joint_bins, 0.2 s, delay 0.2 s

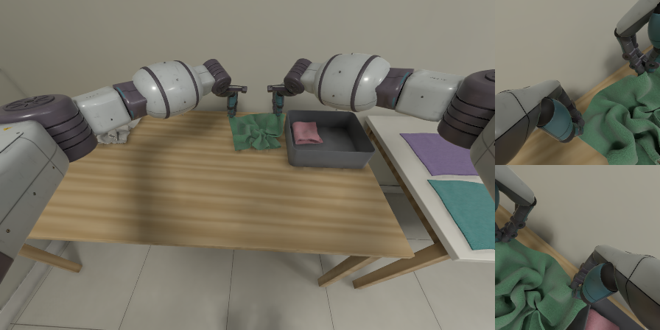R joints 114 31 -100 72 61 -46 49, 975 -141 906, 7 0 -100, 99 12 7, 0, tips 20 49 154, 30 64 154, 5 64 156. L joints 106 26 -87 70 53 -54 46, 972 70 903, 5 0 -100, -99 14 -5, 0, tips 20 -46 153, 29 -56 152, 6 -63 154. Torso joints 442. Base. Head 0 49. Camera 212 0 1394, 66 0 -75, 0 -100 0

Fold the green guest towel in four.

133 132 128 139 127 122 133 0 128 128 128 128 128 128 128 128 128 132 136 127 140 130 125 130 0 128 128 128 128 128 128 128 128 128 128 128 128 128 128 128
